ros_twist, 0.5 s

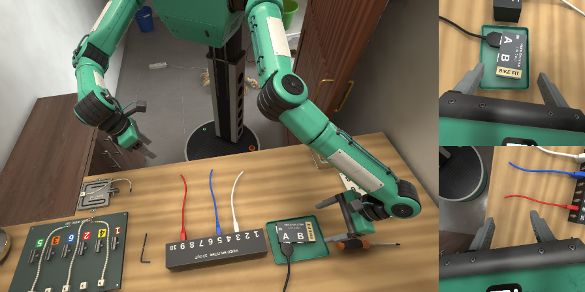R 605 117 244, -23 29 -93, 56 82 12, 60. L 531 684 121, 30 -52 -80, -87 -49 -1, 90. Camera 850 552 830, -49 -33 -81, -48 87 -6

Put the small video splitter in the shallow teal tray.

right_twist: {linear: {x: 0.000, y: 0.000, z: 0.000}, angular: {x: 0.00, y: 0.00, z: 0.00}}
right_gripper: {position: 0.060}
left_twist: {linear: {x: -0.004, y: 0.008, z: 0.038}, angular: {x: 0.00, y: 0.00, z: 0.00}}
left_gripper: {position: 0.090}
